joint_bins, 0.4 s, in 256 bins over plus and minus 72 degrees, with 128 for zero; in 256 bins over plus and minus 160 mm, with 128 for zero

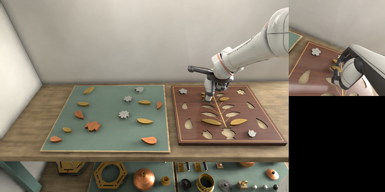R joints -9 17 113 -34 20 37, 661 89 34, -3 3 -100, 99 -13 -3, 5, tips 24 47 155, 26 82 157, 9 64 89, -14 61 79, -31 59 72. Torso joints 377. Base. Camera -35 213 605, 74 19 -65, 22 -97 -4

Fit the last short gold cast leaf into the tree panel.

128 130 129 121 125 136 0 128 128 128 128 128 128 128 128 128 128 128 128 128 128 128 128 128 128 128
